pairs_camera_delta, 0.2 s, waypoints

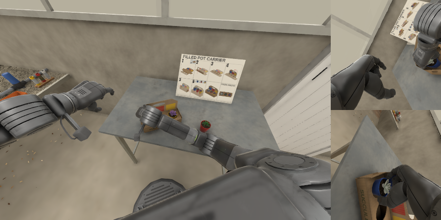R -100 51 642, 25 30 92, -83 -43 36, 33, tips 15 16 125, 15 83 126, 6 45 63, -10 43 56, -22 42 51. L -240 -37 441, -12 14 98, -55 82 -18, 42, tips 15 -8 125, 15 -85 125, 6 -44 74, -10 -40 66, -21 -39 60. Base. Head -19 49. Camera 596, 0 -65 -76

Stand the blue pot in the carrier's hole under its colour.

R: position x=+0 y=+7 z=+8 grip=-15 thumb thumb_x=+1 thumb_y=+13 thumb_z=-2 index index_x=+2 index_y=-14 index_z=-1 middle middle_x=+0 middle_y=+0 middle_z=+0 ring ring_x=+0 ring_y=+0 ring_z=+0 little little_x=+0 little_y=+0 little_z=+0 | L: position x=+0 y=+0 z=+0 rotation rx=+0.1 ry=+0.1 rz=+0.0 grip=+1 thumb thumb_x=+0 thumb_y=+0 thumb_z=+0 index index_x=+0 index_y=+0 index_z=+0 middle middle_x=+0 middle_y=+0 middle_z=-1 ring ring_x=+0 ring_y=+0 ring_z=-1 little little_x=+0 little_y=+0 little_z=+0 | base forward=+0 left=+0 turn_left=+0.0 | head pan=+0.1 tilt=-0.7
